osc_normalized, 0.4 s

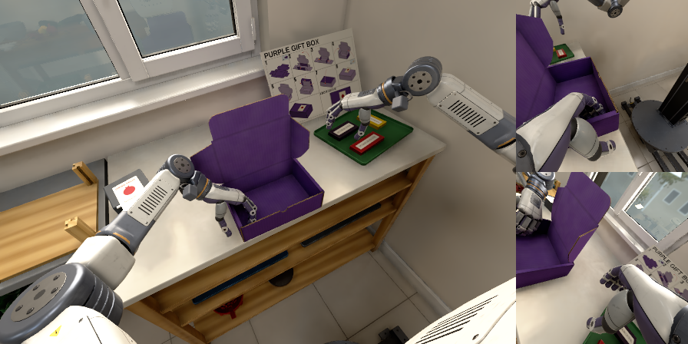R 575 -259 1003, 13 13 -98, 82 54 18, 69, tips 15 5 124, 21 89 125, 4 89 125, -12 90 121, -27 88 109. L 499 125 882, -47 3 -88, 1 100 3, 50, tips 15 -14 124, 22 -79 125, 4 -78 125, -12 -85 121, -26 -89 107. Base. Camera 157 179 1440, 65 -24 -72, -43 -90 -9

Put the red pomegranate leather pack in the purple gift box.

[0.104, -0.481, -0.230, -0.083, 0.120, -0.321, -0.44, 0.000, 0.000, 0.000, 0.000, 0.000, 0.000, 0.000, 0.000, 0.000, 0.000, 0.000, 0.000, 0.000, 0.000, 0.000, 0.109, 0.156, 0.440, -0.039, -0.139, 0.095, -0.05, 0.000, 0.000, 0.000, -0.006, -0.003, 0.000, 0.000, -0.007, 0.001, 0.001, 0.072, 0.008, -0.006, 0.035, 0.007, 0.000, 0.000, 0.000]
